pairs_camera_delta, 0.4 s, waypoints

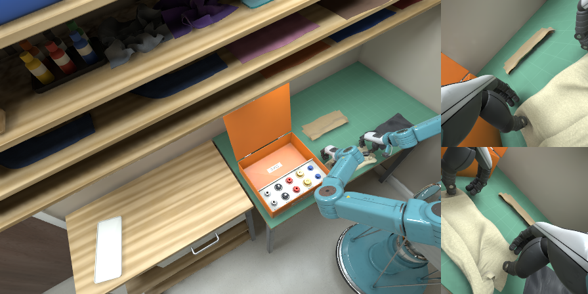R 732 6 1244, 15 53 83, -51 -68 53, 26, tips 15 26 124, 21 67 125, 4 68 125. L 548 68 1239, 18 57 81, 42 70 -58, 35, tips 15 -22 124, 22 -71 126, 4 -72 125. Base. Camera 1178, -16 -54 -83

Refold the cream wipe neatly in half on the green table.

R: position x=+1 y=+4 z=+7 rotation rx=-0.1 ry=+0.1 rz=+0.1 grip=+1 thumb thumb_x=+0 thumb_y=+0 thumb_z=+0 index index_x=+0 index_y=+0 index_z=+0 middle middle_x=+0 middle_y=+0 middle_z=+0 | L: position x=+2 y=+5 z=+7 grip=+1 thumb thumb_x=+0 thumb_y=+0 thumb_z=+0 index index_x=+0 index_y=+0 index_z=+0 middle middle_x=+0 middle_y=+0 middle_z=+0 | base forward=+0 left=+0 turn_left=+0.0
